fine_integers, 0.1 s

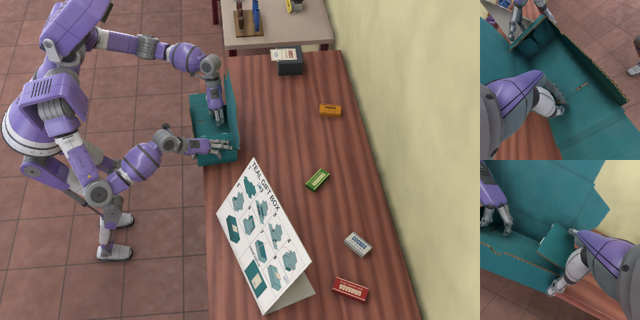R 528 -148 841, 18 21 -96, 98 5 19, 96, tips 13 -1 125, 27 146 94, 4 153 102, -12 98 121. L 569 104 810, 1 25 -97, -9 96 25, 27, tips 12 -44 123, 22 -55 124, 3 -116 121, -13 -107 121. Base. Camera 593 -1410 2399, 3 62 -79, 100 -8 -2
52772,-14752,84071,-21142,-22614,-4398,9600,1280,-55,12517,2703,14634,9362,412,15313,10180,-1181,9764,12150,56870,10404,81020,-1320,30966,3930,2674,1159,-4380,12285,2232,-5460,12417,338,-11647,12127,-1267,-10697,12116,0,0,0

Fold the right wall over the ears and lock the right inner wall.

52930,-14123,83637,-20665,-24162,-2983,9600,1380,59,12548,2682,14612,9393,414,15315,10176,-1079,9895,12139,56643,10902,79960,-1251,31020,4670,1203,1200,-5979,11575,2092,-4602,12083,489,-10568,12587,-1262,-10715,12112,2,1,1
